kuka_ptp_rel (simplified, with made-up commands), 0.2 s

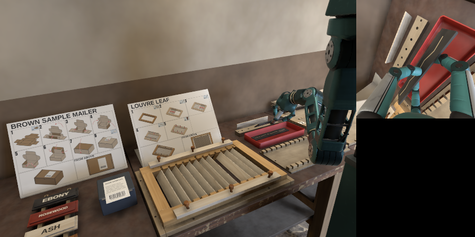R joints 27 0 126 41 -66 146, 496 -86 904, 52 11 -85, -83 -17 -53, 49, tips 0 7 142, 39 23 152, -40 23 151. Torso joints 641. Base. Camera -435 578 1369, 91 -15 -38, -19 -98 -8

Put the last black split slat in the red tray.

PTP_REL {A1 -0.29, A2 -1.01, A3 -2.00, A4 0.25, A5 2.69, A6 -1.59}
GRIP(48.0)
